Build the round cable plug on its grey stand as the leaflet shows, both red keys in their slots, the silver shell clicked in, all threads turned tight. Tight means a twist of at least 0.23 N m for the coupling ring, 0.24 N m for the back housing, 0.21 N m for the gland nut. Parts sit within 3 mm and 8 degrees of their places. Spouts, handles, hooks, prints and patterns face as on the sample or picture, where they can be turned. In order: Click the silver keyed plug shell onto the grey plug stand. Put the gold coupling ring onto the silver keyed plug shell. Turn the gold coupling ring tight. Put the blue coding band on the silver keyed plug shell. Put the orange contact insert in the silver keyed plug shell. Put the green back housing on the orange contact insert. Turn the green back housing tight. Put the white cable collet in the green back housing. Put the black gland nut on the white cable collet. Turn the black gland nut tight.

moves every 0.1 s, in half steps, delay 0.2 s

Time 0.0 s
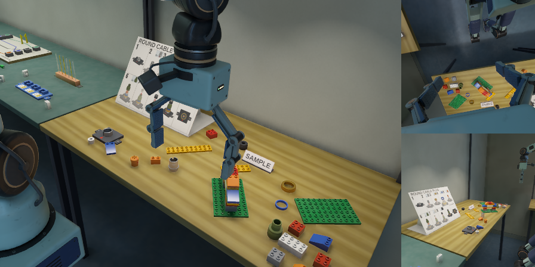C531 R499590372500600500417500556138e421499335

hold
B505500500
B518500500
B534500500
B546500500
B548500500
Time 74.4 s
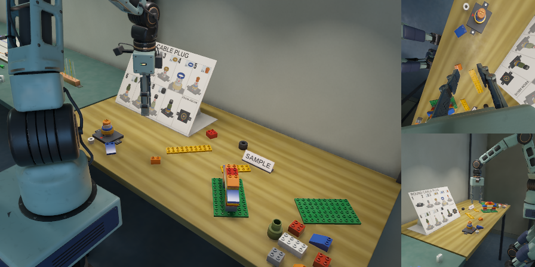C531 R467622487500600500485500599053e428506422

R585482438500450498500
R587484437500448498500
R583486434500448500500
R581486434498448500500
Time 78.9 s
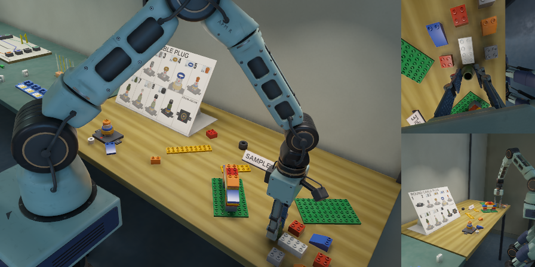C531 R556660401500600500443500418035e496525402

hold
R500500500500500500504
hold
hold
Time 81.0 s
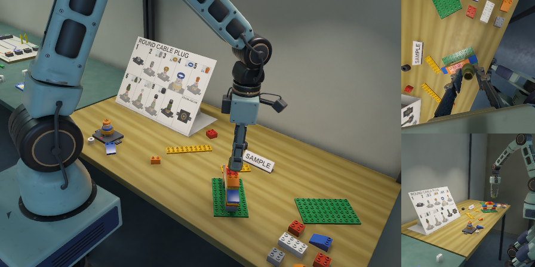C531 R524624429500600499496499400035e460502399

R420498572502460502500
R422502571500462502500
R420506570500462502500
R421508568502462500500
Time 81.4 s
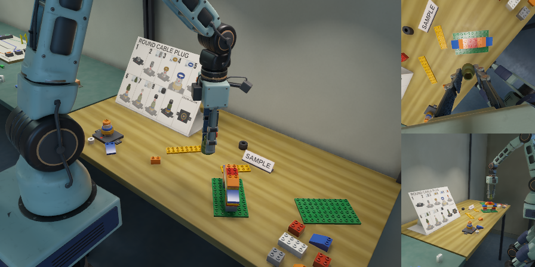C531 R506624444500600499526499403035e453500399

R419510568502462500500
R416510570500460502500
R419510568500460502500
R421508568502462502500
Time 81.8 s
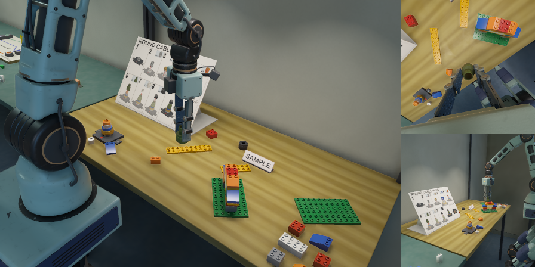C531 R488626459500600499553499415035e449500403

R419508568502462500500
R417508566502462500500e486508532
R415506566502462502500e485510536
R415506566500462502500
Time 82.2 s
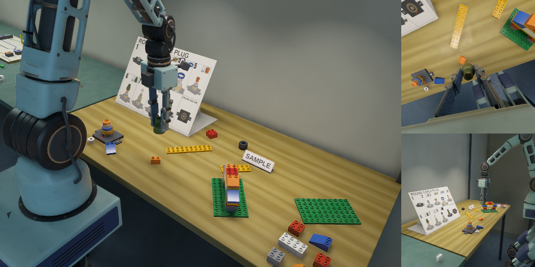C531 R470628474501600499576499435035e447502409

R417506568500460500500
R417504566502460500500
R417504566502462502500
R417506566502462502500
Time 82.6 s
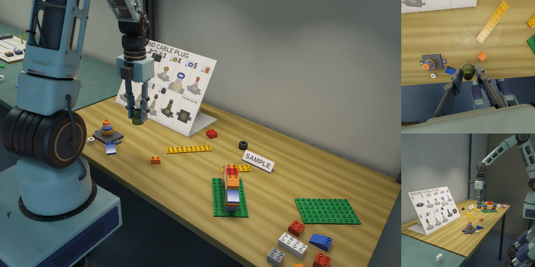C531 R451629488501600499592499460035e445505418

R417508566502462500500
R419514564502462500500
R424522559500460500500
R440532547502460502500e507540551
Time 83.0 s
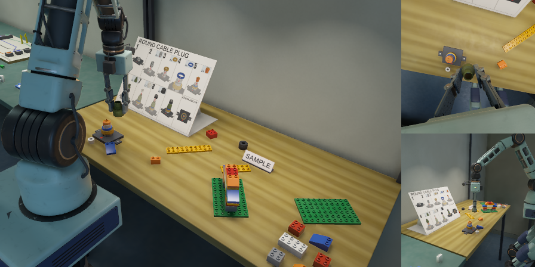C531 R430632503501600499600499492035e442511430

R457540533502464502500e527538544
R480540518502470502500e532532532
R495532505502480500500e528522518
R502516500502490500500
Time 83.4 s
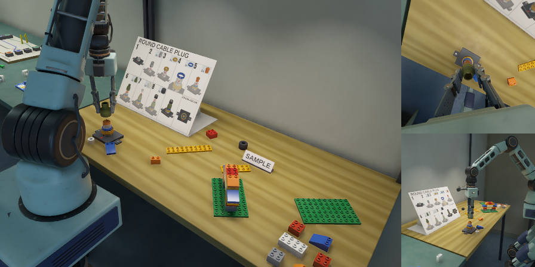C531 R422639509500600499599500516035e446519440

hold
R500500500
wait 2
R500504500
R500508500500502500500e511508506
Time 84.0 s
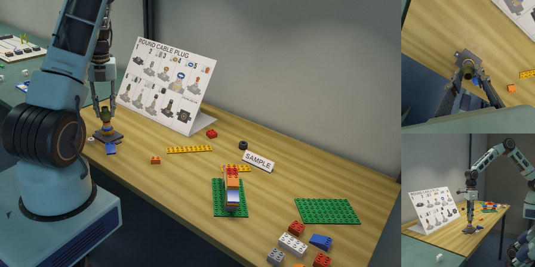C531 R422641509500600500598500520035e448521441

R500512500500512500500e515510508
R502512500500524500500
R500510500500528500500
R498510500500530500500
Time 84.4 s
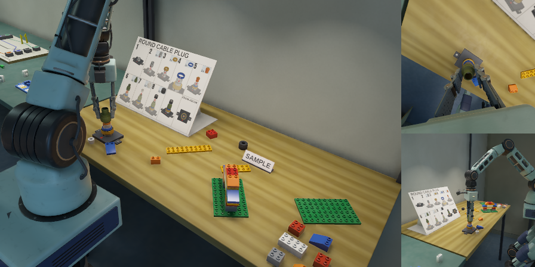C531 R422643509500600500599500514035e449522442

R500510500500530500500
R500510500500528500500
R500510500500528500500
R500512500500528500500
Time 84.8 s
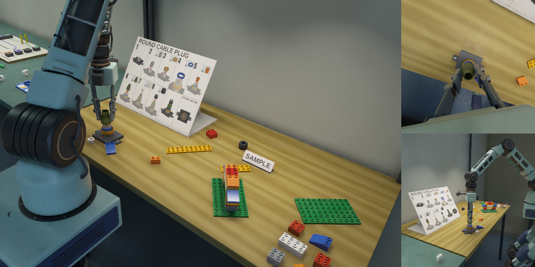C531 R422645509500600500600500491035e448523443

R500512500500528500500
R500510500500528500500
R500506500500516500500
R498504500500506500500
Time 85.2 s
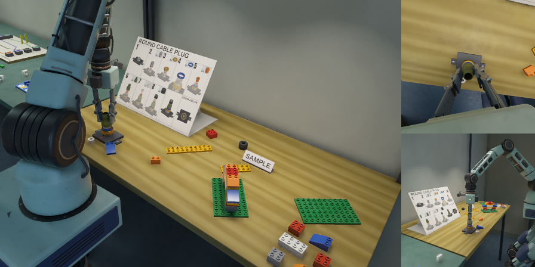C531 R423648509500600500596500470035e446523444

hold
hold
R498504500500526500500
R498504500500556500500
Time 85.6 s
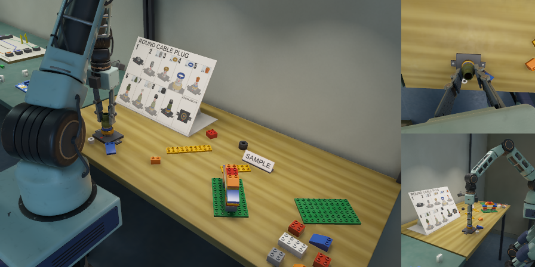C531 R423648509500600500594500465035e445523444

R500504500500582500500
R500502500500598500500
R500502500500606500500
R500502500500606500500
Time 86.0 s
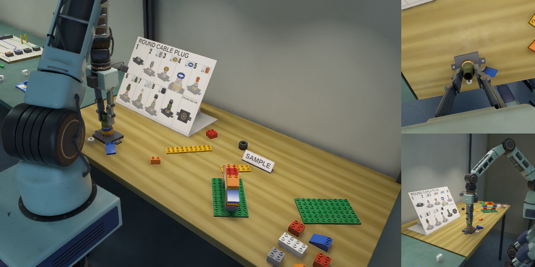C531 R423648509500600500560500420035e441522443

R500502500500608500500
R500502500500608500500e458498499
R500502500498606500500
R500504500498606498500
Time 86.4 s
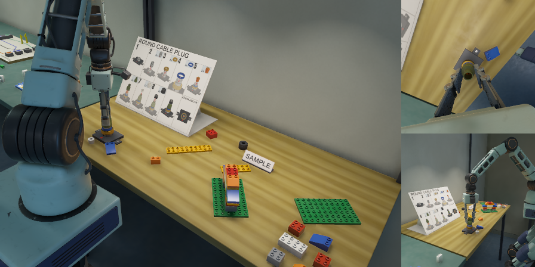C531 R423648509500600500495500400035e433520443

R500504500498606498500
R500504500498606500500
R500504500500606500500
R500504498500608500500
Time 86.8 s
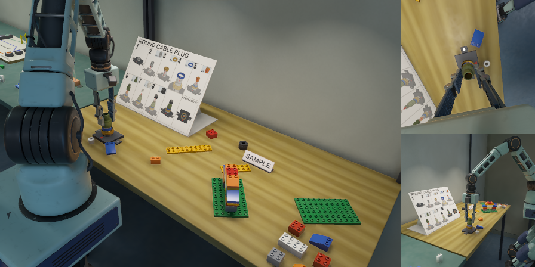C531 R423648509500600500425500434034e426521442

R500504498498606500500
R500504498498606500500e460508501
R500504498498606500500
R500504498498606500500
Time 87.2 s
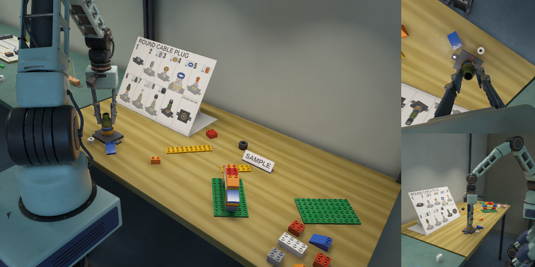C531 R423647509500600500402500518034e418521442

R500504498498606500500
R500504498498606498500
R500504498498606498500
R500506498498606500500
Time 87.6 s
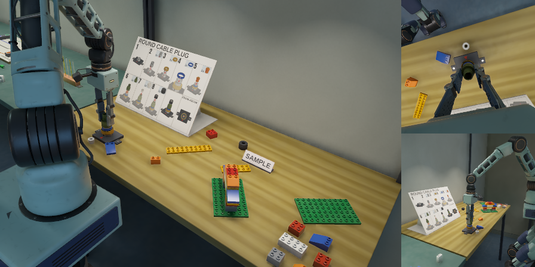C531 R423647509500600500436499577034e411523441

R498506498498608500500e457520503
R498506498496606499500
R498506498496606499500
R498506500498606500500
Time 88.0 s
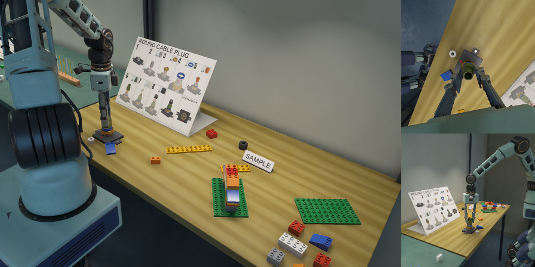C531 R423647509500600501511499599034e403526441

R498506500498606500500
R498506500496606499500
R498506500496606499500e461530503
R498506500498598500500
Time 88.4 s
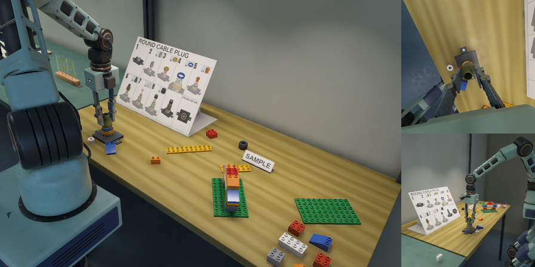C531 R423647510500600501579500561034e396530441

R498506500500562500500
hold
hold
hold
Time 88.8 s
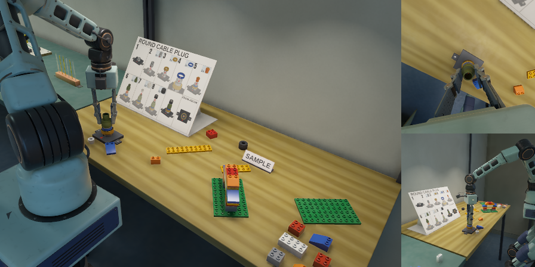C531 R423647510500600500600500508034e391533441

R500500500500500500500
hold
hold
hold
R498504500500496500510
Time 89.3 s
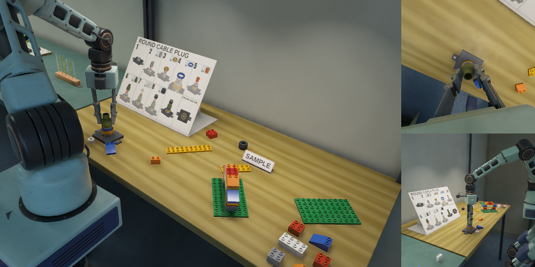C531 R423647510500600500600500508034e391533441

R498506500500490500500
R500504498500472500500
R502500498500452500500
R502500498500422502500
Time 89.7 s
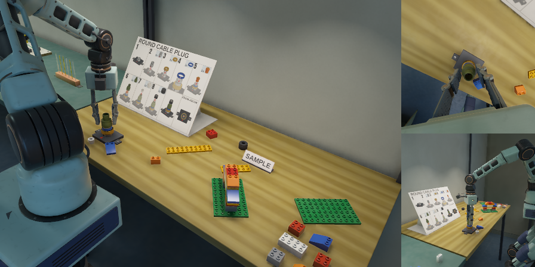C531 R423648510500600500598500518044e392533441

R500500500500396502500
R500500500502384500500
R500498500502384500500
R500498500500384500500e532484500
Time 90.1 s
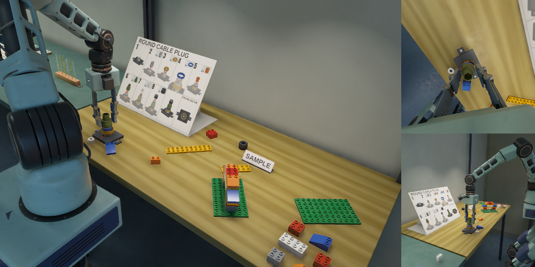C531 R423648509500600500563500578044e399528442

R500500500500382500500
R498500498500382502500
R500498500502384502500
R500498500502384502500
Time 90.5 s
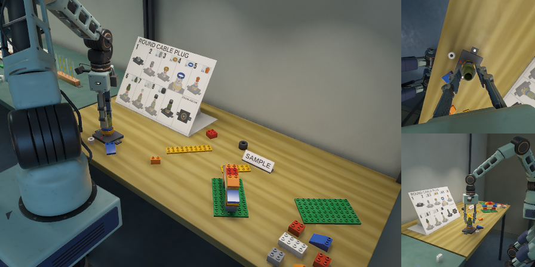C531 R423648509500600499480501598044e407525442

R500500500500382500500
R500500500500382500500
R500500500502382502500e534492502
R500500500502384502500
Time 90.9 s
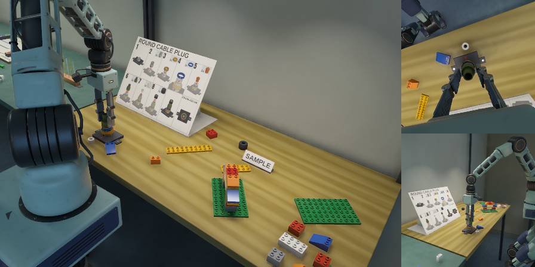C531 R423648509500600500411500546044e416522442

R500500500500382500500
R500500500500382500500
R500500500500384500500
R502500500502384500500
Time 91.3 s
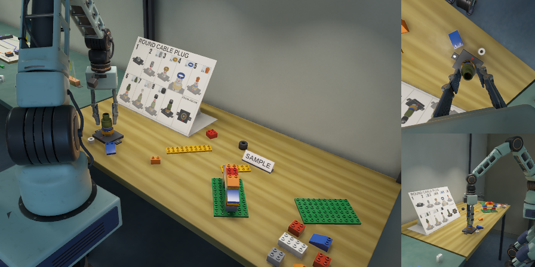C531 R423648509500600500408500462044e424521443

R500500500502384502500
R500498500500382502500
R500500500500384500500
R500500500500384500500e530504502
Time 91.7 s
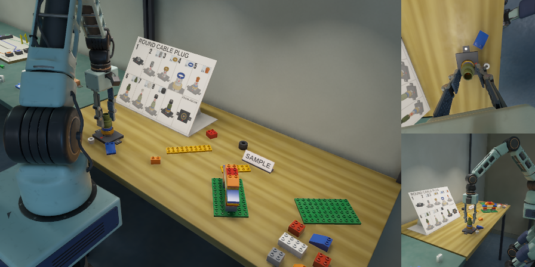C531 R423648509500600500471500404045e433521443

R500500498500384500500
R500500500500384500500
R500500500500382500500
R500500500502382502500
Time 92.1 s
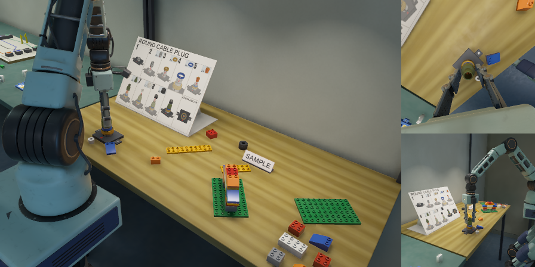C531 R423648509500600499555499417044e440522444

R500500498500384502500
R500500498500384500500
R500500502500392500500
R500500500500434500500
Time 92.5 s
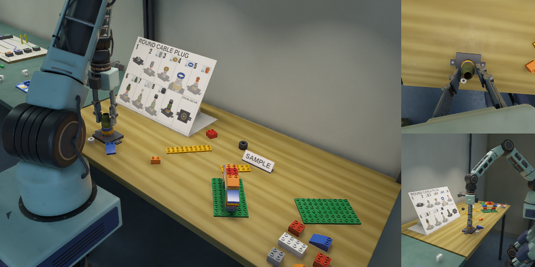C531 R422648509500600500600500490044e449524444

R502500500500476502500
hold
hold
R498500500500504500484
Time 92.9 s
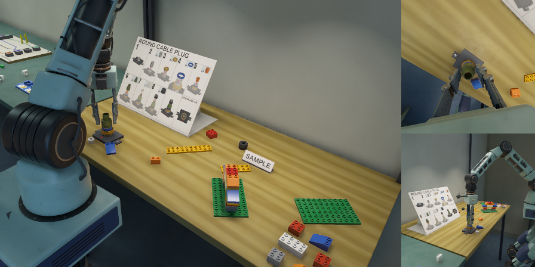C531 R423648509500600500598500521045e452525444

R500500500500510500500
R500500500500528500500
R500500500500548500500
R500500500500576498500
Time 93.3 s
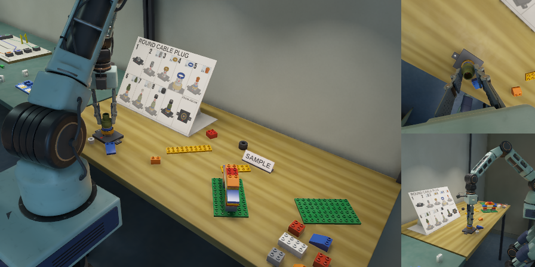C531 R423648509500600500599500511035e451525444

R500502500500598498500
R500502500500608500500
R500502500500608500500
R500502500498610500500
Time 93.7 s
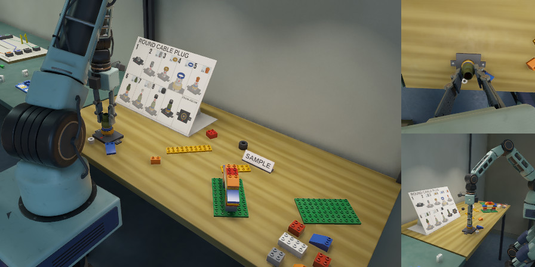C531 R423648509500600500584500446034e445523444

R500502500498610500500
R500502500498608498500
R500502500498608498500
R500502500498610500500
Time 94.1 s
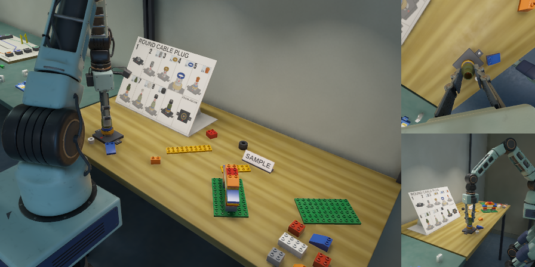C531 R423648509500600500518500402034e438521443

R500502500498610500500e458498501
R500502500498610500500
R500502500496610499500
R500502498496608499500
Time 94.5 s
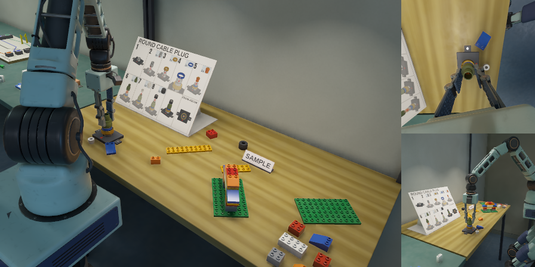C531 R423648509500600501440500420034e430520442

R500504498498608500500
R500504498498610500500
R500504498498604500500
R500504498498578500500
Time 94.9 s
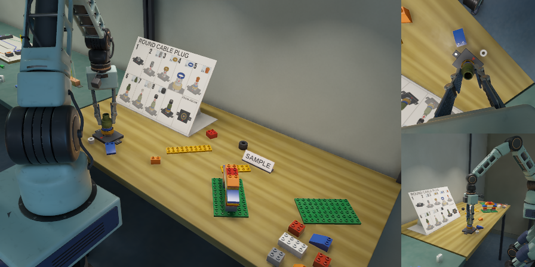C531 R423648509500600501401500490034e422521442

R500504498498552502500
R500504498498538502500
R498504498498534500500
R498504498498536500500
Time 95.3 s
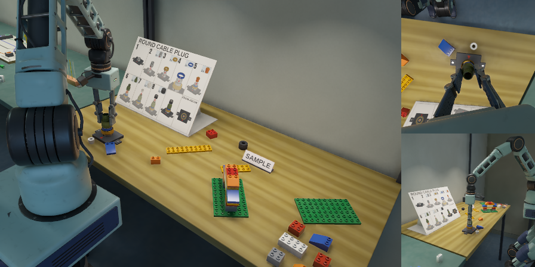C531 R423648509500600500406500535034e418521442

R498504498498540502500e482506502
R498504498498566502500
R498504498498594500500
R498504498498606500500
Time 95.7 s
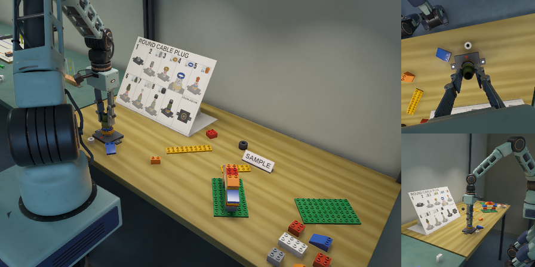C531 R423648509500600500425500567034e414522442

R498504498498608500500
R498504500498610500500
R498504500498610500500
R498506500498608500500
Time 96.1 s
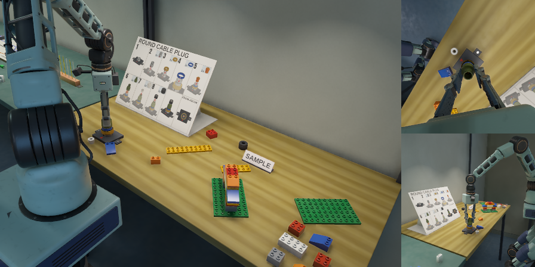C531 R423648509500600500497500600034e407524442

R498506500496608499500e457524503
R498506500496610499500
R498506500496610499500
R498506500496610499500
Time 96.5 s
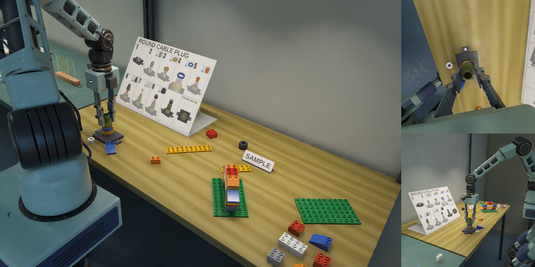C531 R423648509500600501578500563034e399528441

R498506500498602500500
R500506502498562500500
R500506502498524500500
hold
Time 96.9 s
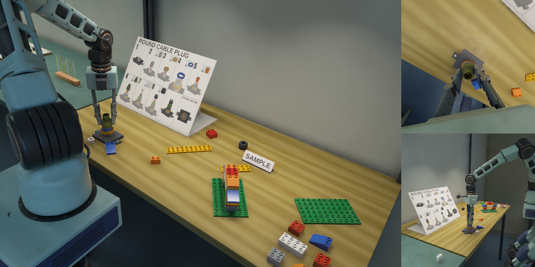C531 R423648509500600500600500510034e393532441

hold
R500500500500500500500
hold
hold
hold
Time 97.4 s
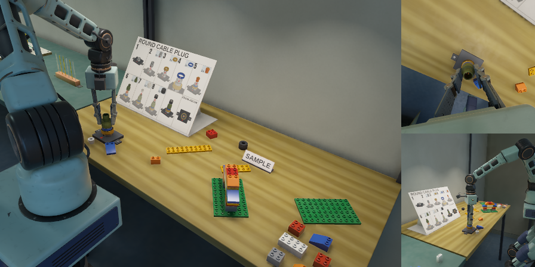C531 R423648509501600500600499507034e392532441

R500504502500494500510
R500504502500488502500
R500504500500472502500
R500502498500452500500
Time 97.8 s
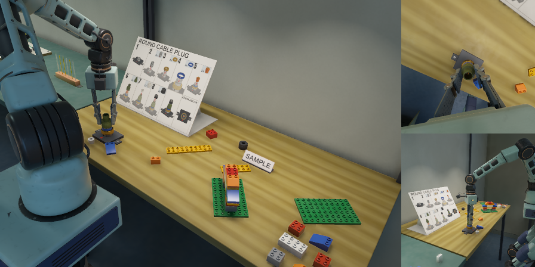C531 R423648510500600500599500511043e393532442

R500500498500424500500
R500500500500400500500
R500498500502390500500
R500500500502390502500
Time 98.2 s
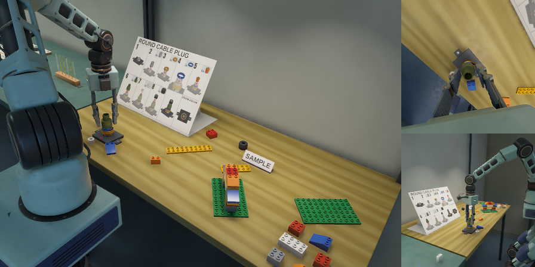C531 R423649509500600500572500569044e398529442

R500500500500388502500e534484502
R500500502500388500500
R498500500502390500500
R500498500502388502500
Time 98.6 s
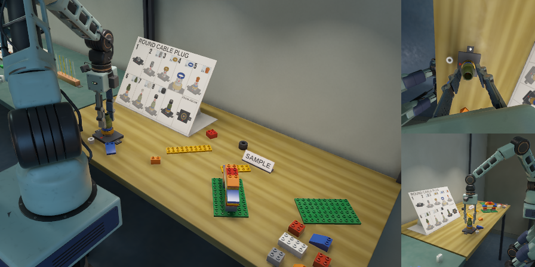C531 R423649509500600500508500600044e406525442

R502498500500388502500
R500500500500388500500
R500500500502388500500
R500500498502388500500
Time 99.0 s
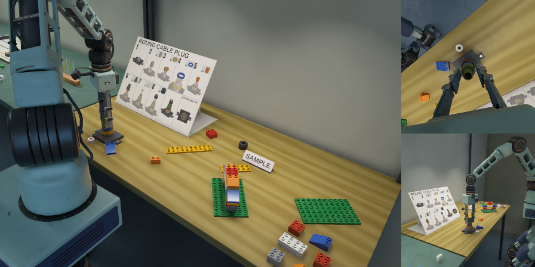C531 R423649509500600500432500573044e414523442

R500500498500390500500e530496500
R500498500500390502500
R500498502500388502500
R502500500500388500500
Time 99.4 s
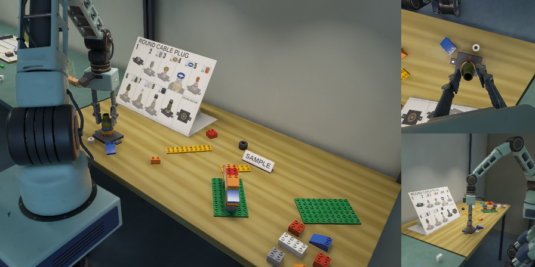C531 R423648509500600500400500498044e422521442

R500502500500390500500
R500500500500388500500
R500500500502388500500
R500500498500390502500
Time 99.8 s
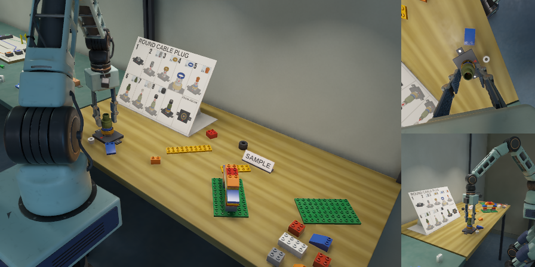C531 R423648509500600500444500417044e430521443

R500500500500390502500e530502502
R500500502500396500500
R498500500500434500500
hold
